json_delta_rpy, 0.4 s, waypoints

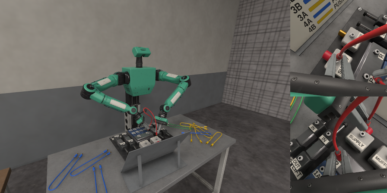R 489 -176 111, 38 54 -75, 81 -58 0, 13. L 592 -158 114, 26 -58 -77, -92 -40 -1, 13. Base. Camera 1347 -788 706, -79 53 -29, 56 83 1

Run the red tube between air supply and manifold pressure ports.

{"right": {"position": {"x": -0.4, "y": -0.6, "z": 0.2}, "grip": 0.00}, "left": {"position": {"x": 0.4, "y": -0.5, "z": -2.2}, "rotation": {"roll": 0.0, "pitch": 0.0, "yaw": 0.5}, "grip": 0.00}, "base": {"forward": -0.1, "left": 0.2, "turn_left": 0.0}}
